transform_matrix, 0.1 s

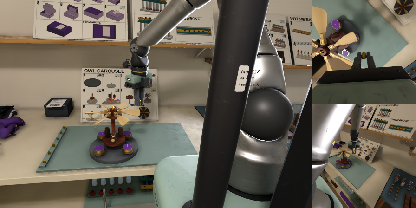R 474 224 996, 0 0 -100, 65 -76 0, 16. Camera -304 291 1295, 92 -17 -36, -16 -99 4
matrix: 0.759 0.651 0.004 0.474 0.651 -0.759 -0.001 0.224 0.003 0.004 -1.000 0.996; gripper: 0.016

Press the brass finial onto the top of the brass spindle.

matrix: 0.755 0.656 -0.003 0.455 0.656 -0.755 0.002 0.259 -0.001 -0.003 -1.000 1.027; gripper: 0.010
